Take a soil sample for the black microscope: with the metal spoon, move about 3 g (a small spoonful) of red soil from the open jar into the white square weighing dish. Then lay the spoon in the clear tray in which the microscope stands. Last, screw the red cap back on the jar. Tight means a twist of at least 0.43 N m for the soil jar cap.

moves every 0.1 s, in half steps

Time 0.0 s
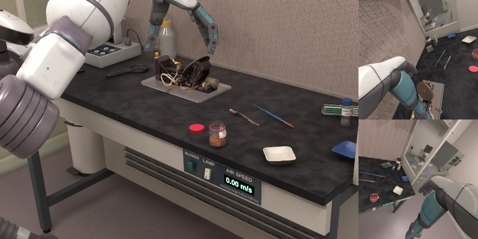C524 R494589552500600500600500494119t521486652i530630654m506630655e422591464 L487610707501600500400501505119t521514652i530370654m506370654e393626767

hold
Li499500500m500502500
Li497500500m500524498
Li494500500m500553482
Li493500499m502567454
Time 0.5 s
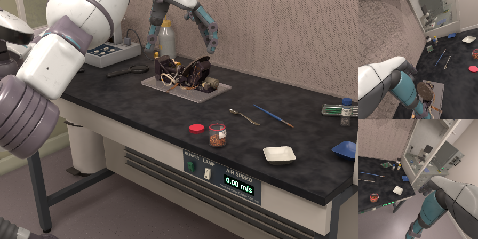C524 R494589552500600500600500494119t521486652i530630654m506630655e422591464 L487610707500600500400500505111t521514652i527370653m506395651e393626767

Lm503551448
Lm502524461
Lm501506484
Lm500502492
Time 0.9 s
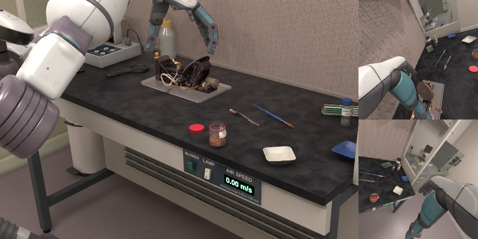C524 R494589552500600500600500494119t521486652i530630654m506630655e422591464 L487610707501600500400501505084t522514652i522374654m508445598e393626767

Li499501500m500500494
R502508504503500500500t500503501i500497501m500496500 L508504496t500497501i499504501
R507520510510500500500t500507501i500493501m500493500 L520510489500496500500t500493501i500507500
R516542516519498501500t500510501i500490501m500490500 L541520480500492500500t500490501i500507499
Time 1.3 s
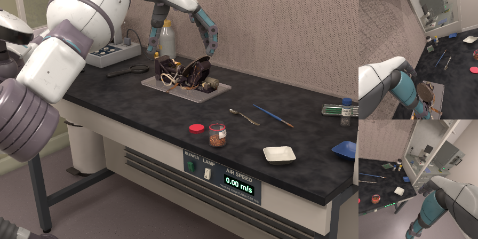C524 R494591554500600505600500494113t521491653i530624655m506625654e422592464 L490611705501600500400501503075t522509653i522382656m508445593e395626767

R524564525529496501500t500511501i500489500m500489500 L562530471500490500500t500489501i500508499
R528580530534496500500t500510500i500490500m500489500 L581538462500488500500t500490500i500508499
R530584534536496501500t500511500i500490500m500489500e496574468 L588542459500486500500t500490500i500509500
R529582535539496501500t500510500i500491500m500490500e492572470 L589544458501486498500t500489500i500510496e568498467
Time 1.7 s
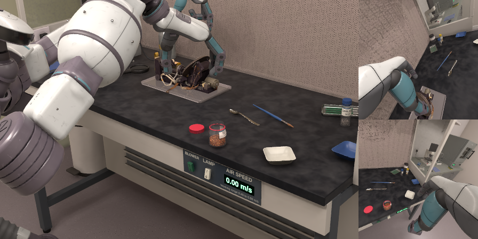C524 R500606560499597525600501497090t522503653i530613655m506613654e422606459 L504618699500600500400500495059t522498653i522391654m508445593e407626762

R527582534539496501500t500504500i500497500m500498500e489574470 L588542459501486498500t500490499i501511490e566496466
R526582533539496501500t501516500i500489500m500494500 L589540458501486498500t500490493i502511485
R527584534542498500500t500501500i500499500m500498500 L590542456501486498500t501489487i503509485
R529584535542498500500t500505500i500496500m500497500 L588546455501486498500t502490483i502509490
